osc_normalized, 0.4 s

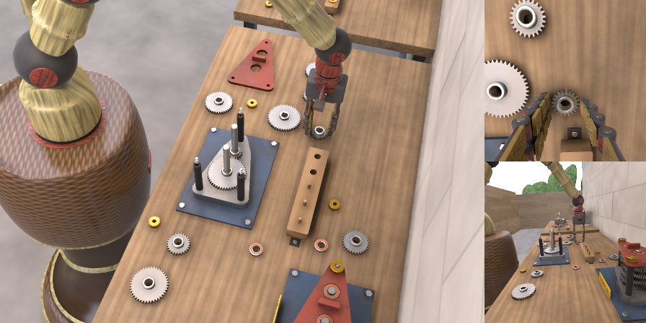R 649 43 875, 1 0 -100, 94 -34 0, 44. Camera 385 -898 2018, 4 59 -80, 100 -6 0

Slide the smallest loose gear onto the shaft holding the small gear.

[0.000, 0.005, -0.010, -0.001, 0.004, 0.000, 0.76]
